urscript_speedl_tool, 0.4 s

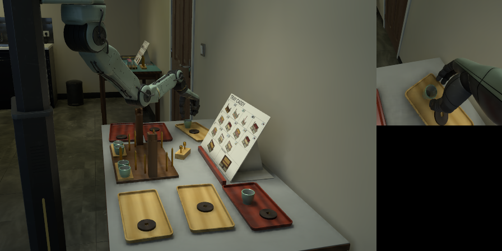R 11 558 1947, 0 100 0, 70 0 71, 57, tips 19 18 148, 30 94 149, 8 94 150, -13 49 80. Base. Camera 648, 1 31 95, 100 -2 0

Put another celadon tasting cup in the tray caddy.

speedl(in_tool([0.012, 0.010, 0.076, 0.00, 0.00, 0.00]), a=5)
rq_move(128)
set_thumb([0.000, 0.000, 0.000])
set_index([0.000, 0.000, 0.000])
set_middle([0.000, 0.000, 0.000])
set_ring([0.000, 0.000, 0.000])
set_base([0.000, 0.000, 0.000])
